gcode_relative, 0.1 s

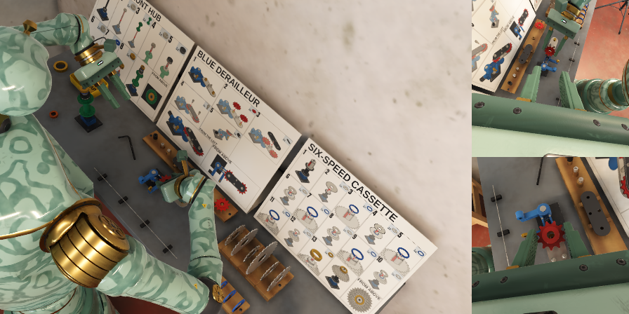R 406 -18 73, 11 69 -71, 99 -15 1, 42. L 383 156 275, 13 -73 -67, -98 -18 0, 30. Base. Camera -140 -610 1314, 49 34 -80, 71 -69 14

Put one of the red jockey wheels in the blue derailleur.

T1 G91 G1 X-0.9 Y-1.1 Z-2.4 A0.0 B0.0 C0.0 S32.2
